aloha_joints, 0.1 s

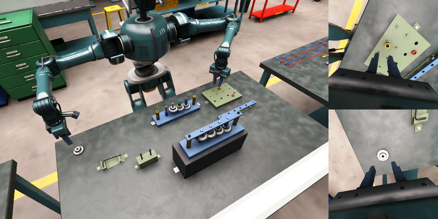R joints 115 92 -115 90 -91 91 -91, 360 -566 119, 0 -1 -100, 100 0 0, 46. L joints 94 73 -103 124 -94 82 -17, 359 301 79, 0 1 -100, 93 37 0, 25. Torso joints 414. Base. Camera 1007 -358 779, -64 28 -72, 46 89 -6
[1.640, 1.273, -1.800, 2.168, -1.647, 1.432, -0.291, 0.23, 2.010, 1.600, -2.004, 1.579, -1.590, 1.582, -1.592, 0.42, 0.414, 0.000, 0.000, 0.000]

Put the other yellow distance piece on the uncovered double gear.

[1.610, 1.323, -1.813, 2.141, -1.677, 1.411, -0.332, 0.23, 2.009, 1.599, -2.004, 1.578, -1.590, 1.581, -1.592, 0.42, 0.414, 0.000, 0.000, 0.000]
